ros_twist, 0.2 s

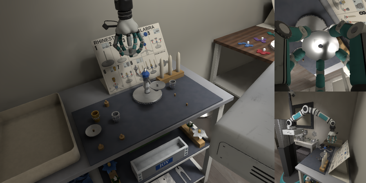R 731 -89 1083, 0 0 -100, -29 -96 0, 61, tips 0 -39 146, 37 -13 147, 23 32 147, -22 31 146, -37 -12 147. Base. Camera 85 414 1437, 63 -50 -59, -68 -73 -10

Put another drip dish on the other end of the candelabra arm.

twist: {linear: {x: 0.060, y: -0.119, z: -0.022}, angular: {x: 0.03, y: 0.03, z: -0.16}}
gripper: {position: 0.046}
thumb: {thumb_x: 0.000, thumb_y: 0.000, thumb_z: 0.000}
index: {index_x: 0.000, index_y: 0.000, index_z: 0.000}
middle: {middle_x: 0.000, middle_y: 0.000, middle_z: 0.000}
ring: {ring_x: 0.000, ring_y: 0.000, ring_z: 0.000}
little: {little_x: 0.000, little_y: 0.000, little_z: 0.000}
cmd_vel: {linear: {x: 0.000, y: 0.000}, angular: {z: 0.00}}
